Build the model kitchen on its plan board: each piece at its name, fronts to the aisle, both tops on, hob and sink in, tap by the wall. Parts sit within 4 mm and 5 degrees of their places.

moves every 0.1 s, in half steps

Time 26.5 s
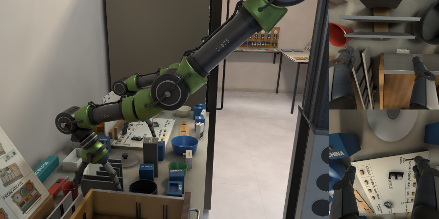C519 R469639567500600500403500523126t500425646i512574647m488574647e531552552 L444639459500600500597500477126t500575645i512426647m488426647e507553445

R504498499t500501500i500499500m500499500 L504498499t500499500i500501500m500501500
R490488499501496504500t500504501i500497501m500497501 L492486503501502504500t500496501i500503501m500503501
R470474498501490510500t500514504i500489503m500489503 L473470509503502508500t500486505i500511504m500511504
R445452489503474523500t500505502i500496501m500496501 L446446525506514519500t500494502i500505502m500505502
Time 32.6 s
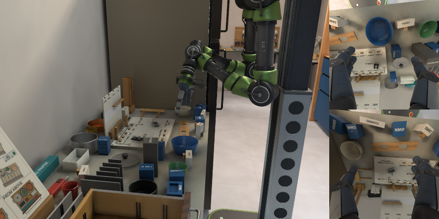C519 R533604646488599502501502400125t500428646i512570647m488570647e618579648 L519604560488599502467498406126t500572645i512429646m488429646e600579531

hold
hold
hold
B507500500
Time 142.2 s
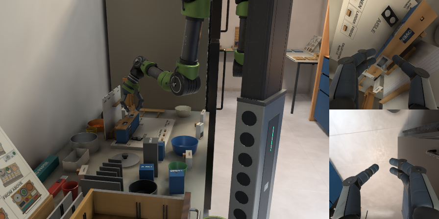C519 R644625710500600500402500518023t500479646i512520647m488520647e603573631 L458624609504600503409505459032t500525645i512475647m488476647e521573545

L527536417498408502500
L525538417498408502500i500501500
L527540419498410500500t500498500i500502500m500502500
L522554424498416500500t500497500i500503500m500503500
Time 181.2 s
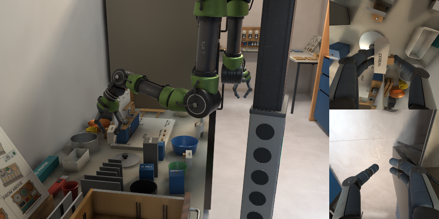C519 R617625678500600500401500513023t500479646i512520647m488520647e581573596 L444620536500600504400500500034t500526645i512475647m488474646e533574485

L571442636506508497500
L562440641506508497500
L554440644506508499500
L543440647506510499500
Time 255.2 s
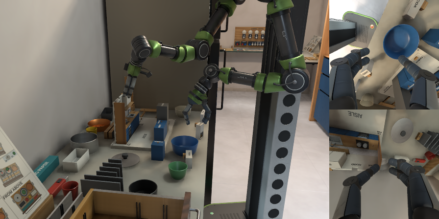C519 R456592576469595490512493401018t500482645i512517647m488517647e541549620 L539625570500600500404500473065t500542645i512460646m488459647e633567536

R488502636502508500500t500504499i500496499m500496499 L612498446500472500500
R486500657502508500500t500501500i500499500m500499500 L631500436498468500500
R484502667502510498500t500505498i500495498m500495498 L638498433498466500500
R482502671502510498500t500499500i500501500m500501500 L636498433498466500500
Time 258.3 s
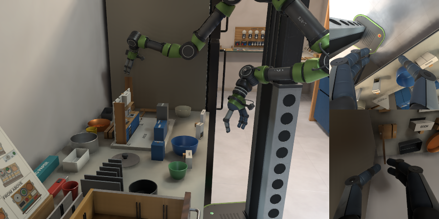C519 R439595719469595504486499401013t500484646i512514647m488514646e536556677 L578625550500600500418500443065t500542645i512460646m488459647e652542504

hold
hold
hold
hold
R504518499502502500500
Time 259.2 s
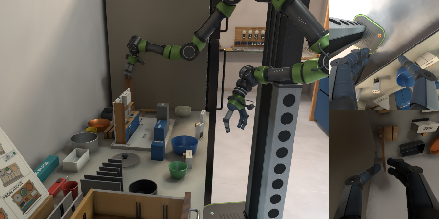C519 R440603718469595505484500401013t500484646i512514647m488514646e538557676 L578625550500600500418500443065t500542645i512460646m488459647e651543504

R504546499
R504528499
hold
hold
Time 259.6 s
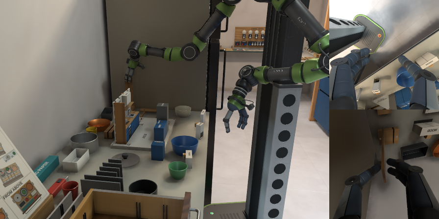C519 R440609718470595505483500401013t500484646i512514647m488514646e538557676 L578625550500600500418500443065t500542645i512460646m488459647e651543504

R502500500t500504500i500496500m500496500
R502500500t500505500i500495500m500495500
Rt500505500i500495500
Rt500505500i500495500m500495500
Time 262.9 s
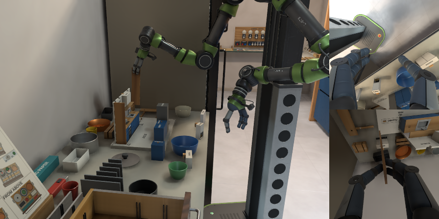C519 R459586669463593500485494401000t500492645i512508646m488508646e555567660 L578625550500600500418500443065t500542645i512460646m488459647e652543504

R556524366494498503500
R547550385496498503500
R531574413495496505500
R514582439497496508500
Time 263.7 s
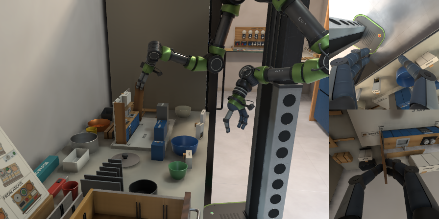C519 R465603646458591497489491401000t500492645i512508646m488508646e567571655 L578625550500600500418500443065t500542645i512460646m488459647e652543504

R501510494
Rt500516492i500485493m500485493
R502500500
hold
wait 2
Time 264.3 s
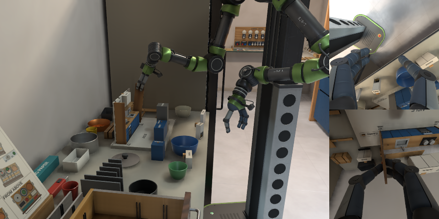C519 R465603645457590496489491401000t500492645i512508646m488508646e567571655 L578625550500600500418500443065t500542645i512460646m488459647e652543504

hold
R501498504
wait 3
R498502498500498500500
R493504495
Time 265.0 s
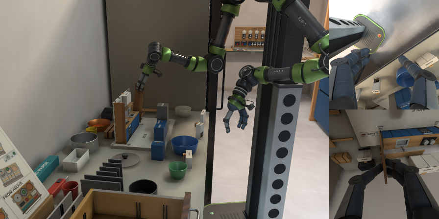C519 R465603645457590496490491401000t500492645i512508646m488508646e567571655 L578625550500600500418500443065t500542645i512460646m488459647e652543504

R491506493
R491506495
R495506495
R496506498
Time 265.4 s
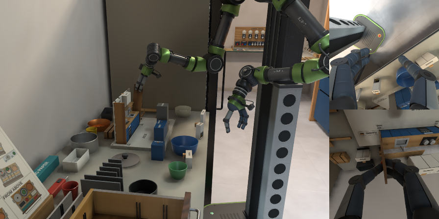C519 R463605644458590496490491401000t500492645i512508646m488508646e566571655 L578625550500600500418500443065t500542645i512460646m488459647e652543504

R500508500
R502508502
R502506502
R502504502
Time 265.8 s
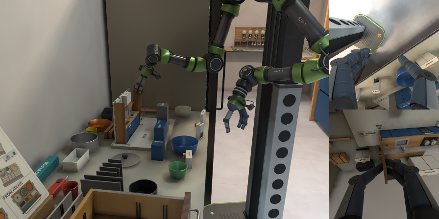C519 R463606644458590496490491401000t500492645i512508646m488508646e566571654 L578625550500600500418500443065t500542645i512460646m488459647e652543504

R502502500
hold
hold
hold
R508500503500502500500
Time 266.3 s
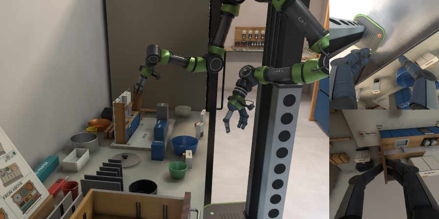C519 R463606644458590496490491401000t500492645i512508646m488508646e566571654 L578625550500600500418500443065t500542645i512460646m488459647e652543504

R512500504500504498500
R512500504501506496500
R510498501501506494500
R502500500501504494500
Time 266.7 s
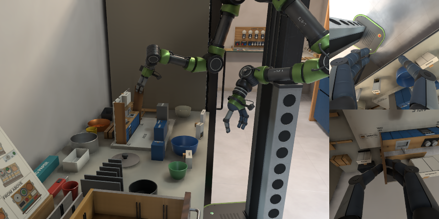C519 R465607644459591497487491401000t500492645i512508646m488508646e566571654 L578625550500600500418500443065t500542645i512460646m488459647e652543504

R496502499501502492500
R488504500499500490500
R482508502500500488500
R475508503500500488500
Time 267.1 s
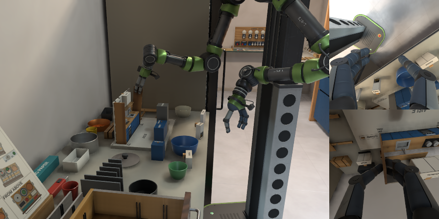C519 R462608644464593498486492401000t500492645i512508646m488508646e562569653 L578625550500600500418500443065t500542645i512460646m488459647e652543504

R473510503501500490500
R475510503501500492500
R481510504
R490506503t500515493i500484492
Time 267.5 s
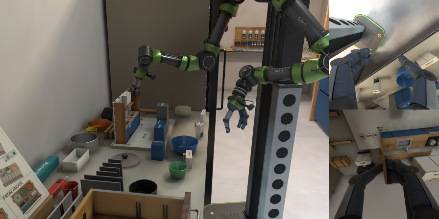C519 R458609644468595498486493401000t500492645i512508646m488508646e556567652 L578625550500600500418500443065t500542645i512460646m488459647e652543504

hold
hold
hold
hold
hold
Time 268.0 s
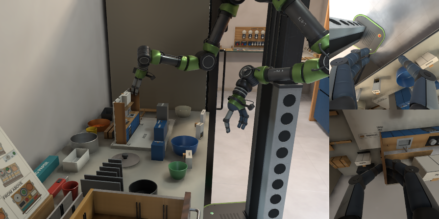C519 R458610644468595498486493401000t500492645i512508646m488508646e555567652 L578625550500600500418500443065t500542645i512460646m488459647e652543504

Rt500512495i500488495m500489495
Rt500504498i500496498m500496498
Rt500499500i500501500m500501500
Rt500498500i500502500m500502500
Rt500497500i500503500m500503500
Rt500496500i500504500m500504500
R502500502t500491500i500509500m500509500
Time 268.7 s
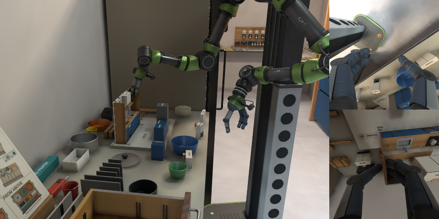C519 R458610644468595498486493401008t500487645i512512646m488512646e555567652 L578625550500600500418500443065t500542645i512460646m488459647e652543504

hold
hold
hold
R502494502
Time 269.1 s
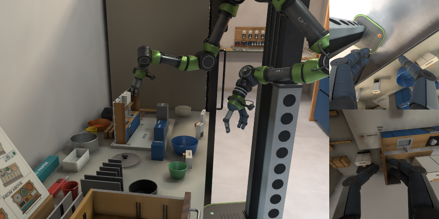C519 R458610644468595498486493401022t500480645i512519647m488519646e555567652 L578625550500600500418500443065t500542645i512460646m488459647e652543504

R502476500
R502452500
R502430500
R506420503500498500500
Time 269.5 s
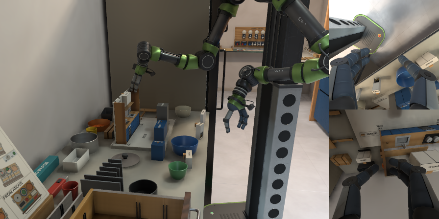C519 R458603644468595498486494401022t500480645i512519647m488519646e555567652 L578625550500600500418500443065t500542645i512460646m488459647e652543504

R526432505502490498500
R553452509507480495500t500495500i500505500m500505500
R589490512511466491500t500494500i500506500m500506500
R619520513513454490500
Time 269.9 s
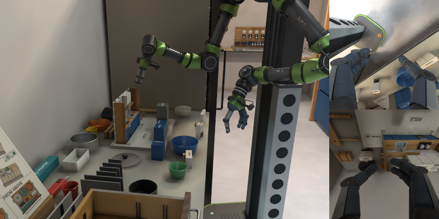C519 R466596645471596498498497400031t500476645i512523647m488523646e559568653 L578625550500600500418500443065t500542645i512460646m488459647e652543504

R639542518516444488500
R649552519516440488500
R651556520516438488500
R651556520516438488500
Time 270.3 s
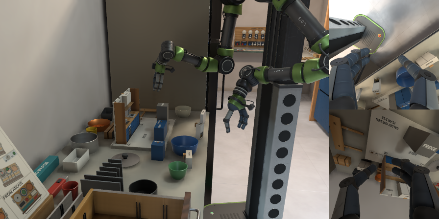C519 R490605648478598498530505405034t500474645i512525647m488525646e582574659 L578625550500600500418500443065t500542645i512460646m488459647e652543504

R651556520514438486500
R649556519512438485500
R649556519510438485500
R649556517510438487500
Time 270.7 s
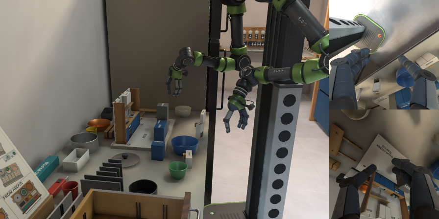C519 R513614650486599499561508421034t500474645i512525647m488525646e607572669 L578625550500600500418500443065t500542645i512460646m488459647e652543504

R651558518508438487500
R651558518508438487500
R649558519506438487500
R647556519504438486500
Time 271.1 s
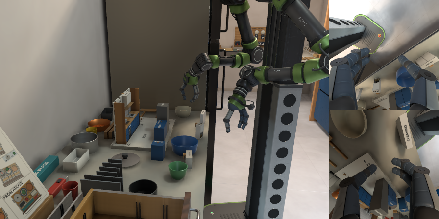C519 R537623653493600500584506446034t500474645i512525647m488525646e629563683 L578625550500600500418500443065t500542645i512460646m488459647e652543504

R637558518502444486500
R619558515502450488500
R583554511501466492500
R548546506501480496500
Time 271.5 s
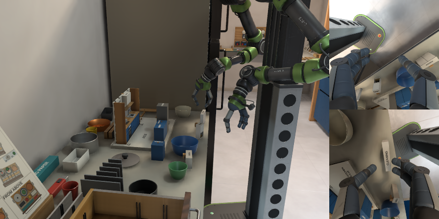C519 R555632656499600501595501469034t500474645i512525647m488525646e640552696 L578625550500600500418500443065t500542645i512460646m488459647e652543504

R520532503
R506520501498496498500
hold
hold
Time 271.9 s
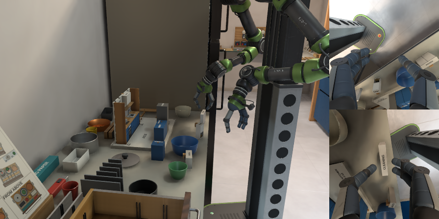C519 R557635656500600500596500472034t500474645i512525647m488525646e640551698 L578625550500600500418500443065t500542645i512460646m488459647e652543504

R500502500
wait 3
R498500500
hold
R496500498
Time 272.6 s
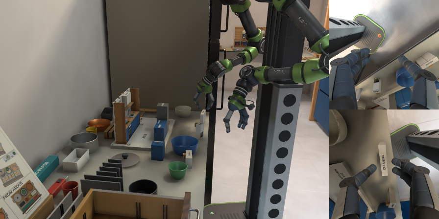C519 R557635656500600500596500472034t500474645i512525647m488525646e640551697 L578625550500600500418500443065t500542645i512460646m488459647e652543504

R496502498
R496502499
hold
hold
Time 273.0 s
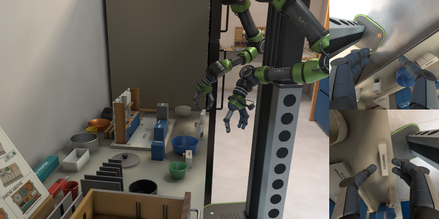C519 R556635655500600500596500472034t500474645i512525647m488525646e640552697 L578625550500600500418500443065t500542645i512460646m488459647e652543504

hold
R498518500
R498536500
R498550500
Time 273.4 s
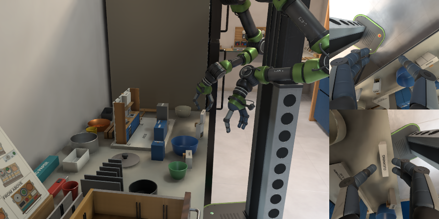C519 R556638655500600500596500472034t500474645i512525647m488525646e640552696 L578625550500600500418500443065t500542645i512460646m488459647e652543504

R498554502
R498548500
R498538500
R498524500
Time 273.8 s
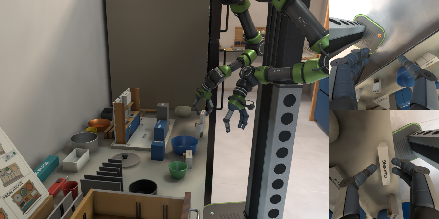C519 R556645655500600500596500472034t500474645i512525647m488525646e638554695 L578625550500600500418500443065t500542645i512460646m488459647e652543504

hold
hold
Rt500503500i500496500m500496500
Rt500504500i500495500
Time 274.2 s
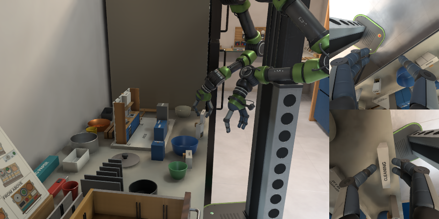C519 R556647655500600500596500472033t500474645i512525647m488525646e637555694 L578625550500600500418500443065t500542645i512460646m488459647e652543504

Rt500504500i500495500m500496500
Rt500504500i500495500m500496500
Rt500504500i500495500m500496500
Rt500504500i500495500m500496500
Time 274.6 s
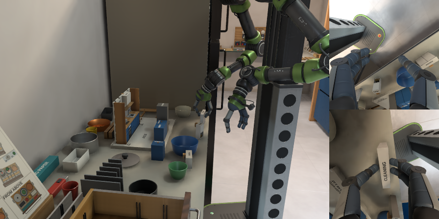C519 R556647655500600500596500472022t500480645i512518647m488520646e637555694 L578625550500600500418500443065t500542645i512460646m488459647e652543504

Rt500504500i500495500m500496500
Rt500504500i500495500m500496500
Rt500504500i500498500m500496500
Rt500499500i500500499m500496500
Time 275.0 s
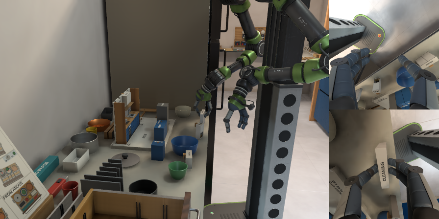C519 R556647655500600500596500472016t500483646i512515647m488516647e637555694 L578625550500600500418500443065t500542645i512460646m488459647e652543504

Rt500503498i500496498m500498499
Rt500511495i500489496m500492497
Rt500520491i500484494m500487494
Rt500521491i500483494m500485494
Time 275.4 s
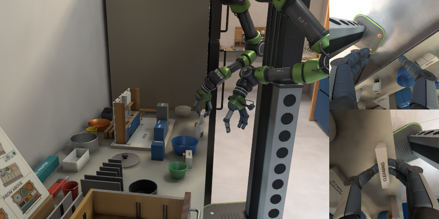C519 R556647655500600500596500472013t500484644i512514646m488515646e637555694 L578625550500600500418500443065t500542645i512460646m488459647e652543504

hold
R500490500t500518492i500483493m500485494
R500480500
R500472500
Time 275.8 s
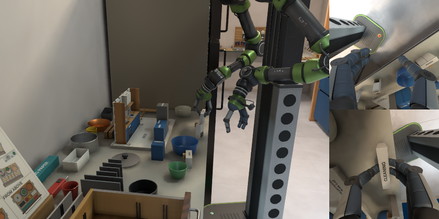C519 R556646655500600500596500472012t500485644i512514647m488515646e637555694 L578625550500600500418500443065t500542645i512460646m488459647e652543504

R500470502
R500476502
R498484500
R498492500
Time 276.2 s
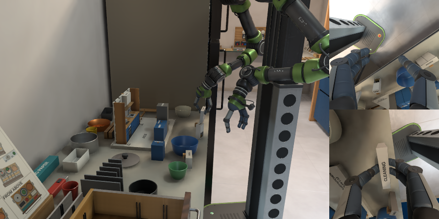C519 R556642655500600500596500472012t500485644i512514647m488515646e639553695 L578625550500600500418500443065t500542645i512460646m488459647e652543504

hold
hold
R500500500500502500500
hold
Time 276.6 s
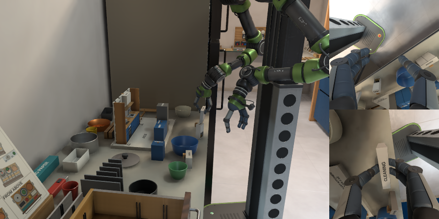C519 R556642655500600500596500472012t500485644i512514647m488515646e639553695 L578625550500600500418500443065t500542645i512460646m488459647e652543504

hold
hold
R498474502
R494448501
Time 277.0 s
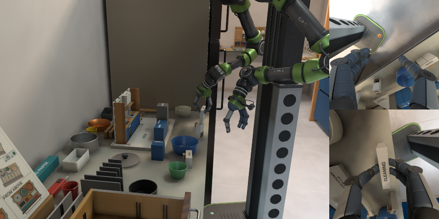C519 R556640655500600500596500471012t500485644i512514647m488515646e639553696 L578625550500600500418500443065t500542645i512460646m488459647e652543504

R474416501500498500500
R450404500m500484493
R411418503500496498500
R377444502
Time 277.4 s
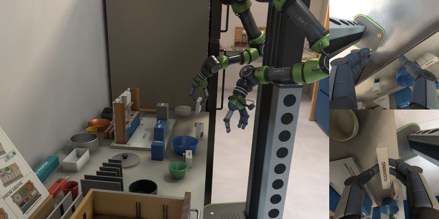C519 R547627655501600500596499472012t500485644i512514647m488515646e642554688 L578625550500600500418500443065t500542645i512460646m488459647e652543504

R352470505502494498500
R342482506502494498500 L498500500
R338488507502494498500
R337490509500494498500
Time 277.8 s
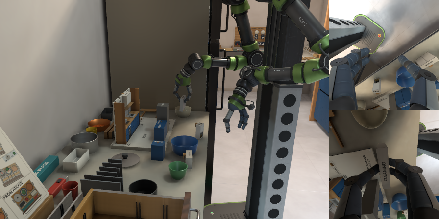C519 R523624656502600501597498475012t500485644i512514647m488515646e626567671 L578625550500600500418500443065t500542645i512460646m488459647e651543504

R340490507500494500500
R342490508500494500500
R342490506500494500500
R342490506500494498500
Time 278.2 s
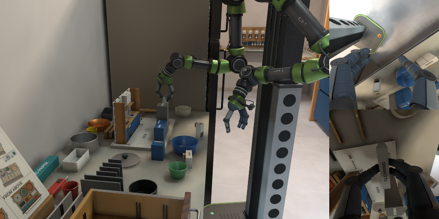C519 R498623656503600501598497478012t500485644i512514647m488515646e602573664 L578625550500600500418500443065t500542645i512460646m488459647e651543504

R342490506500494498500
R342490506
R348492504500496500500
R360498504
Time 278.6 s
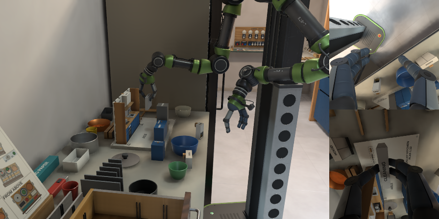C519 R473622657504600501598496481012t500485644i512514647m488515646e576573661 L578625550500600500418500443065t500542645i512460646m488459647e651543504

R399522501500498500500
R442546498
R476568497
R495574495t500517493i500482492
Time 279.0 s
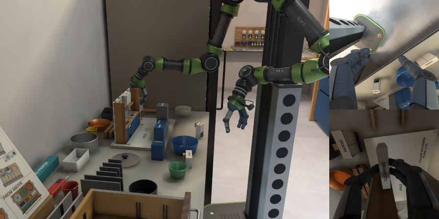C519 R462629657505600501598495482012t500485644i512514647m488515646e563570660 L578625550500600500418500443065t500542645i512460646m488459647e651543503

R501570494500498502500
R502558496
R501538496
R500522498
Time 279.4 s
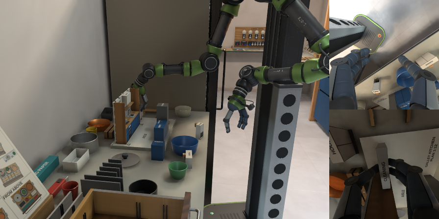C519 R462638656504600501598496482012t500485644i512514646m488514646e562570660 L578625550500600500418500443065t500542645i512460646m488459647e651543504

hold
hold
hold
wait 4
R506498503
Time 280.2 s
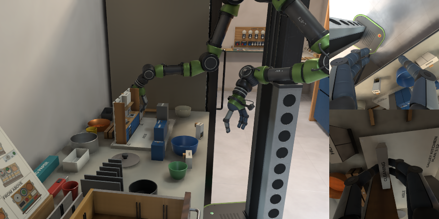C519 R462639656504600501598496482012t500485644i512514646m488514646e562570660 L578625550500600500418500443065t500542645i512460646m488459647e651543504

hold
hold
hold
hold
R504500501498500500500
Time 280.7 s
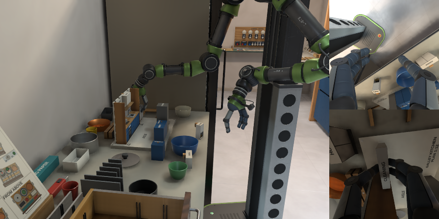C519 R462639656504600501598496482012t500485644i512514646m488514646e563570660 L578625550500600500418500443065t500542645i512460646m488459647e651543504

R504502499
R504504499
R504506501498500500500
R504508501m500483492
